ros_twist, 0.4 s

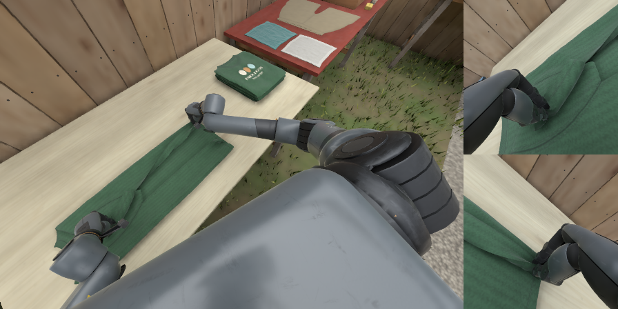R 647 -140 833, 14 5 -99, 93 35 15, 0, tips 16 35 124, 24 49 124, 6 49 124, -13 48 121. L 370 293 838, 5 3 -100, -93 -37 -6, 0, tips 15 -39 124, 24 -52 125, 6 -52 125, -13 -47 121. Base. Camera 107 -33 1452, 42 -24 -87, -50 -87 0

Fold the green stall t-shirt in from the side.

right_twist: {linear: {x: 0.008, y: 0.003, z: -0.003}, angular: {x: -0.02, y: 0.09, z: 0.00}}
right_gripper: {position: 0.000}
right_thumb: {thumb_x: 0.000, thumb_y: 0.000, thumb_z: 0.000}
right_index: {index_x: 0.000, index_y: 0.000, index_z: 0.000}
right_middle: {middle_x: 0.000, middle_y: 0.000, middle_z: 0.000}
right_ring: {ring_x: 0.000, ring_y: 0.000, ring_z: 0.000}
left_twist: {linear: {x: 0.006, y: 0.001, z: -0.003}, angular: {x: -0.03, y: 0.04, z: 0.00}}
left_gripper: {position: 0.001}
left_thumb: {thumb_x: 0.000, thumb_y: 0.000, thumb_z: 0.000}
left_index: {index_x: 0.000, index_y: 0.000, index_z: 0.000}
left_middle: {middle_x: 0.000, middle_y: 0.000, middle_z: 0.000}
left_ring: {ring_x: 0.000, ring_y: 0.000, ring_z: 0.000}
cmd_vel: {linear: {x: 0.000, y: 0.000}, angular: {z: 0.000}}
